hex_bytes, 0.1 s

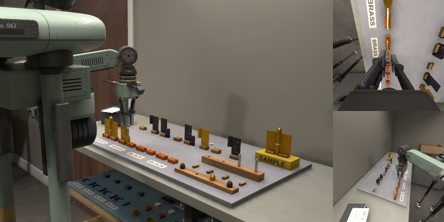R -140 315 1294, 0 100 0, 73 0 68, 12. Base. Camera 425, 0 21 98, 100 -2 0

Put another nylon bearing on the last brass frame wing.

7FE80281B800800800FF2800800800
